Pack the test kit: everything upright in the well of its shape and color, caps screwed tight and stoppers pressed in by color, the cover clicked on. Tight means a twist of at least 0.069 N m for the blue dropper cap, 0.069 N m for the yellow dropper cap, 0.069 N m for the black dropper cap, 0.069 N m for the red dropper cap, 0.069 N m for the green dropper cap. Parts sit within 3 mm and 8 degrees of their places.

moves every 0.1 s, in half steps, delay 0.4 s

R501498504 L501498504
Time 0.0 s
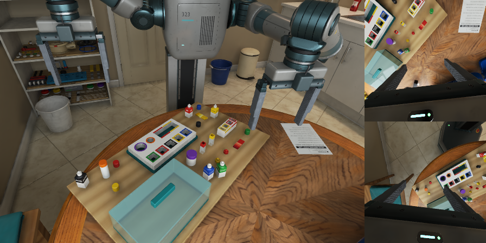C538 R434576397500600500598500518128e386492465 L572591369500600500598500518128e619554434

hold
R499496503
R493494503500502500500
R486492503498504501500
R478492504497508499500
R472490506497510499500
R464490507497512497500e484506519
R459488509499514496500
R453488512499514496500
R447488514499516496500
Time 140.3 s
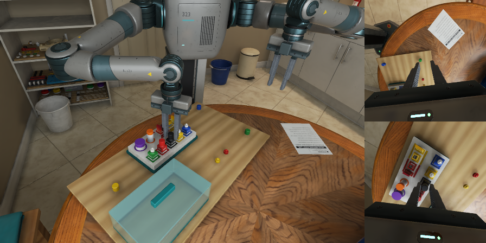C538 R499634403500600500598500478029e415569417 L595594432500600500577500436036e667545471

R499498503500340500500
R501498502500340500500
R501498502500340500500
R500498500500340500500
R499498503500340500500e503488497
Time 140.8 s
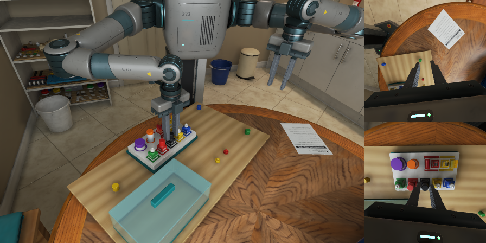C538 R498634403500600500568500573029e414566417 L595594432500600500577500436036e667545471

R499498503500340500500
R499498503499340498500
R501498502499340498500e499484498
R498498501499342498500
R499498503500342500500
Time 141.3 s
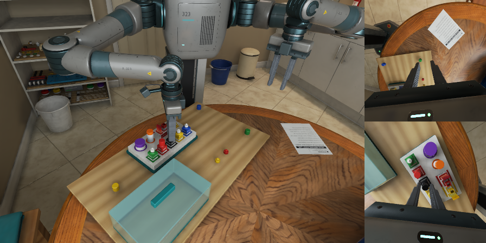C538 R498634403500600500470500595029e415564417 L595594432500600500577500436036e667545471

R499498503500344500500
R501498502500358500500
R500498500500378500481
R500498500500418500500
R498498501500452500500
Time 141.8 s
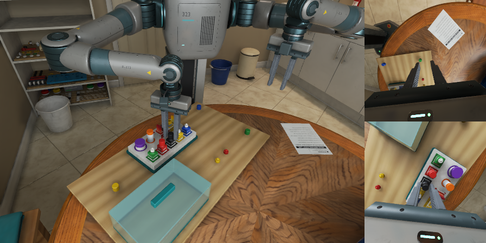C538 R498634403500600500403500523029e415561417 L595594432500600500577500436036e667545471

hold
R501498502
hold
hold
R501498502499530498500e500498500
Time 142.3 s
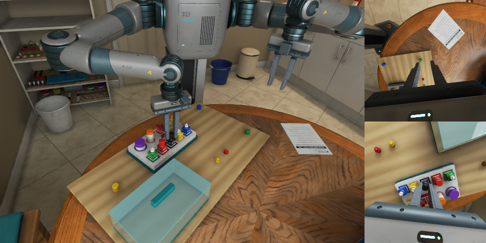C538 R498634403500600500409500459020e415560416 L594594432500600500577500436036e667545471

R501498502499562498500
R499500503499602498500
R499500503500628500500
R499500503500646500500
R499498503500654500500e504512500
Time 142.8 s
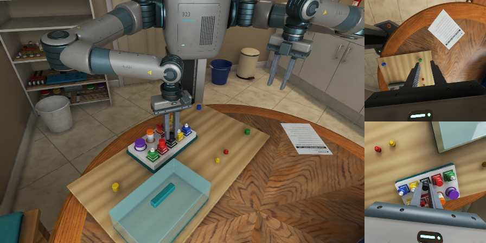C538 R498634403500600500407500463020e415560416 L594594432500600500577500436036e667545471

R499498503500658500500
R499498503500660500500
R501500502500660500500e504508499
R501500502501660502500
R501498502501660502500
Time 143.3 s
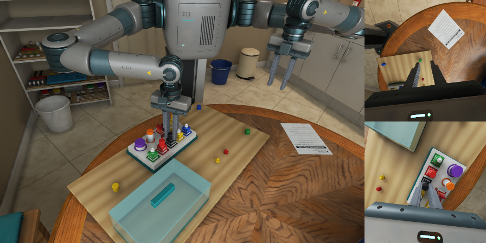C538 R498634403500600500411500546020e414561417 L595594432500600500577500436036e667545471

R501498502500660500500
R499498503500660500500
R499498503499660498500
R499500503502660499500e501516502
R500498504502660499500
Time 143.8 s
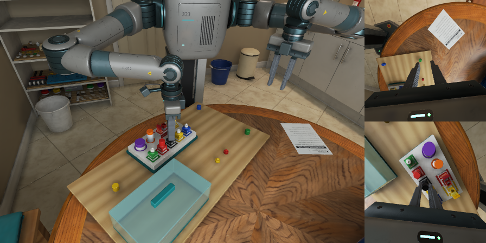C538 R498634403500600500495500600020e415563417 L595594432500600500577500436036e667545471

R501498504502660499500
R501498504500660500500
R501498504500660500500e503516501
R501498504499660498500
R501500504499658498500
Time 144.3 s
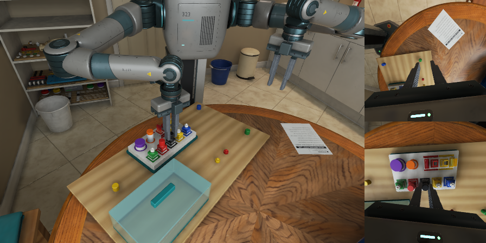C538 R498634403500600500584500554020e415566417 L594594432500600500577500436036e667545471

R501500504499658498500
R501500504499656498500e503520503
R501498504501642497500
R501498502501622497514
R501498502501584497509
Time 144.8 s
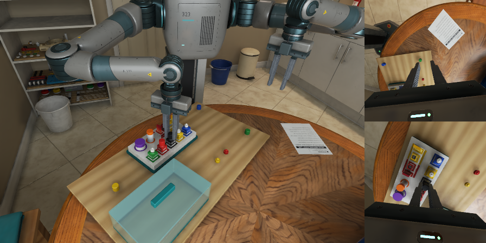C538 R498634403499600499589500454020e415569418 L594594432500600500577500436036e667545471

R499498503500542500500
R498498501500492500500
R499498503500446500500e503490497
R501498502500404500500
R500498500500374500500
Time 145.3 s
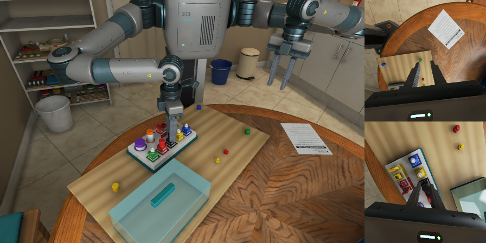C538 R498634403500600500528500404029e415572418 L595594432500600500577500436036e667545471

R500498500500356500500
R499500503500348500500e500482496
R499498503499344498500
R499498503500342500500
R499498503500342500500
